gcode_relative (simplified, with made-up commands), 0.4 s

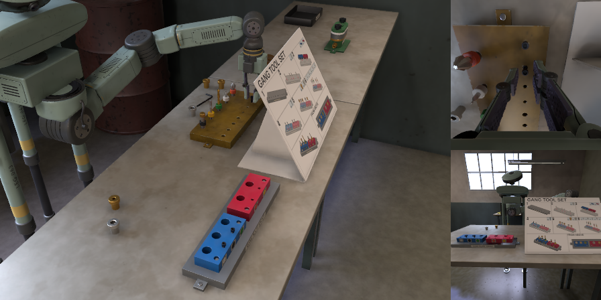R 581 501 57, 0 0 -100, 100 0 0, 24. Base. Camera 1067 -794 767, -34 75 -56, 91 41 -1

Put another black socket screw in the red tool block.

G91 G1 X0.0 Y0.0 Z0.0 A0.0 B0.0 C0.0 S0.0
